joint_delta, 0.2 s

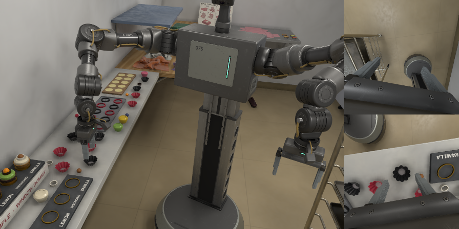R joints 101 32 -129 85 -58 12 -151, 576 -320 917, 0 0 -100, 90 43 0, 70. L joints -46 131 29 109 -58 18 140, 474 442 1045, 0 0 -100, 0 -100 0, 110. Torso joints 787. Base. Camera 1325 421 1644, -79 -39 -47, -47 88 6

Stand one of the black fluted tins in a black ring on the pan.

R487498498494509493498500 L500501500499500500500500 B500500500
